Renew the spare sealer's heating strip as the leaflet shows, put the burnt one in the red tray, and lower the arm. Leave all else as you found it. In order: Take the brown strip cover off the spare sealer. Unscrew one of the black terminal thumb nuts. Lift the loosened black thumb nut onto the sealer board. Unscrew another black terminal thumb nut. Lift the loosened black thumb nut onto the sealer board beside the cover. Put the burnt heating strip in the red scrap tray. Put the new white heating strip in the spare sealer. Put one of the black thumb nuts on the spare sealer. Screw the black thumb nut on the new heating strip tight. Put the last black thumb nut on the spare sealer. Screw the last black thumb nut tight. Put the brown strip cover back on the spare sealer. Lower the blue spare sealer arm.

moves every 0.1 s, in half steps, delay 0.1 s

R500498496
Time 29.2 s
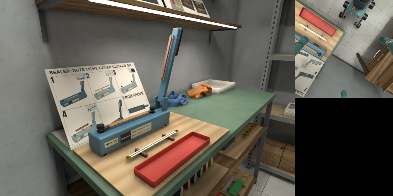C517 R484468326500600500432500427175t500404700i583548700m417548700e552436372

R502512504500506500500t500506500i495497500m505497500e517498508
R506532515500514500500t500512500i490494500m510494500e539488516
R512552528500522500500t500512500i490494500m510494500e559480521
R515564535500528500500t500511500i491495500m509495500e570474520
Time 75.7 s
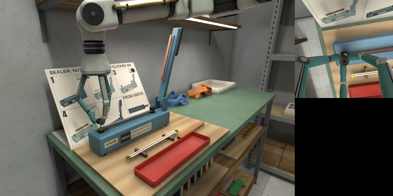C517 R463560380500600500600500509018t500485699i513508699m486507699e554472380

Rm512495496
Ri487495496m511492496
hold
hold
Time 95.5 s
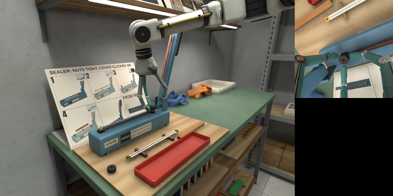C517 R507564422515598515408508539030t500479699i519511700m482511699e583473389

R501496497522638521500
R501498497520636522500e504508500
R501498497522636521500
R501502497522636521500m499500500
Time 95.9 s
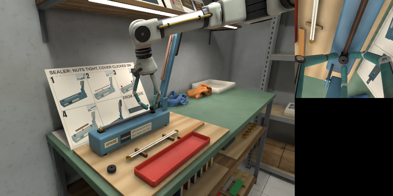C517 R506564422515598515456493589030t500479699i519511700m482511699e583474389

R500504496519630520500e502512499
R501504497514592513500
R501502497508550508500
hold
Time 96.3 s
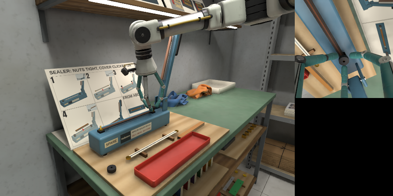C517 R507565422515598514527482595030t500479699i519511700m482511699e584475389

hold
hold
Rt500500501
Rt500501501i498499500m501499500
Rt500504500i495497500m504498500
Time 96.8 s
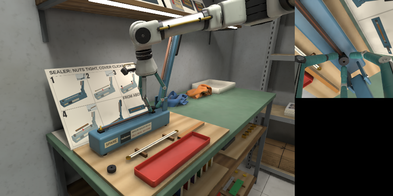C517 R507565422515598515535481592030t500479700i519511700m482511699e584475389

R500498496499496498500t500506500
R501498497499494498500t500506500i495497500m504498500
R499498498499488498500t500506500i495497500m499500500
R499498498493454494500t500507499i499500500m499500500
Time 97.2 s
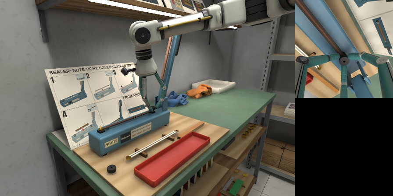C517 R507565422515598515531481593022t500483701i514508700m484509700e584475389

R499500498486414488500t500508499
R501500497481384482500t500504498i496497498m504498499e496496500
R502498499481370480500t500507497i489492496m511495497
R502496499481364480500t500511496i484490494m518492494e500488500
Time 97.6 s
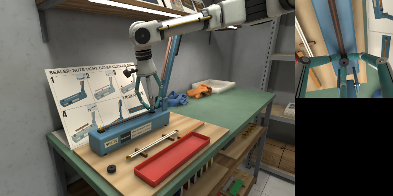C517 R506565422515598514474490596019t500485700i513507699m483508700e583475389

R502496499481364480500t500513495i483490493m520492493
R502494499481364480500t500514495i484492494m519493493
R502494499480364478500m519494493e497490499
R502494499478362479500
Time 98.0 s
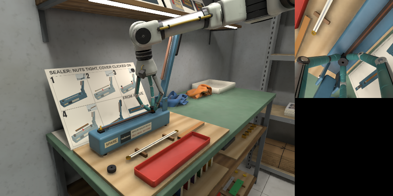C517 R506565422514598515418503557018t500485700i511507699m484507699e583474389

R500494500480362478500
R500496500480362478500i489485494m518496494e491492499
R500496500480362478500
R499498498480362478500m515496496
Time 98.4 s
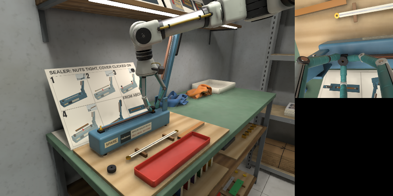C517 R507565422514598515404517480017t500484700i510509699m486508698e583472389

R499496498478364479500e493492499
R499496498481364480500t500511497i490490497m507497499
R499494498481364480500m506496499
R498494496480362478500t500511496i488490495m505495499
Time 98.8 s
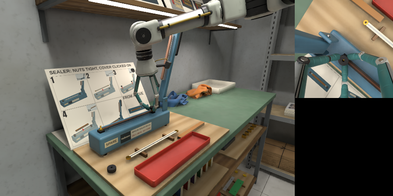C517 R507565422514598514459519411018t500484700i514507700m489509698e583470389

R498494496480362478500t500513495i486489494m506493498e493492499
R498494496480362478500t500514495i484488493m508492497
R498496496481362480500t500515495i483487492m509491497
R498496496481362480500e496496500
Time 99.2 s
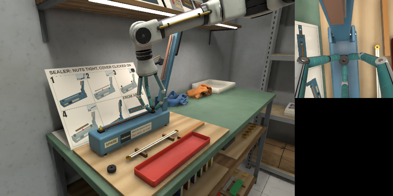C517 R507565422515598514528510405017t500485700i513508700m488509698e582470389

R498498496481362480500
R498498496480364478500
R498498496481368480500e491494499
R498498496485404485500
